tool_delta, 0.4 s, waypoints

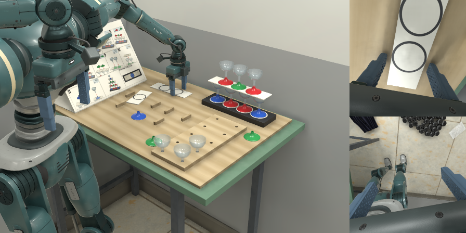R -219 391 756, 0 100 0, -37 0 -93, 110. L 5 779 1688, 1 100 0, 62 0 79, 70. Base. Camera 807, -1 48 88, 100 1 0

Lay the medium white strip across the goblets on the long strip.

R500500500 L499500503500500500500 B499500500
